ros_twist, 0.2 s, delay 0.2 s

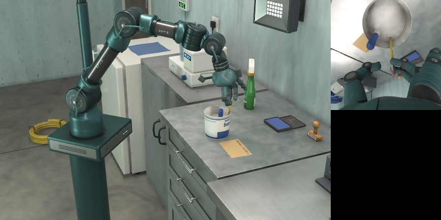R 714 22 159, 29 6 -96, -5 100 4, 20, tips 0 -21 129, 35 101 131, 12 17 131, -12 18 131, -35 102 129. Camera 1173 -1590 900, -38 82 -42, 91 41 -3

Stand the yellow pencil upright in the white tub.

twist: {linear: {x: -0.095, y: -0.007, z: 0.091}, angular: {x: 0.04, y: -0.45, z: -0.04}}
gripper: {position: 0.050}
thumb: {thumb_x: 0.000, thumb_y: -0.035, thumb_z: 0.008}
index: {index_x: 0.000, index_y: 0.000, index_z: 0.000}
middle: {middle_x: 0.000, middle_y: 0.054, middle_z: 0.004}
ring: {ring_x: 0.000, ring_y: 0.053, ring_z: 0.006}
little: {little_x: 0.000, little_y: 0.000, little_z: 0.000}
